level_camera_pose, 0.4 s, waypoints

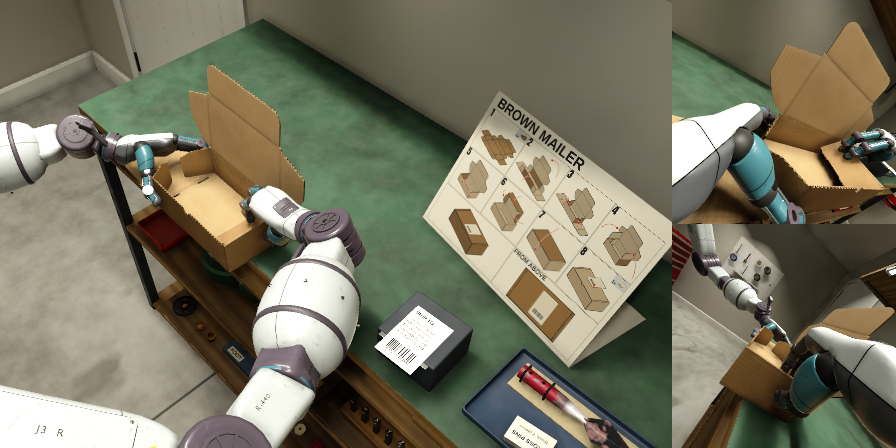R -148 963 889, -26 86 43, -58 -50 64, 29, tips 22 39 152, 29 88 154, 6 88 154. L -325 992 1047, 63 39 -67, -73 3 -68, 119, tips 19 16 146, 30 -148 140, 6 -146 145. Base. Camera 1866, -1 73 68, 100 1 0
R463741472474586543442450564029t500500500i500500500m500500500 L419748512563539433427503432119t500500500i500500500m500500500 B500500500

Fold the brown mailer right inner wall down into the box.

R463744474490596526435474572027t499500500i500497500 L419748512564539434428503431119t497495501i500502501m501506501
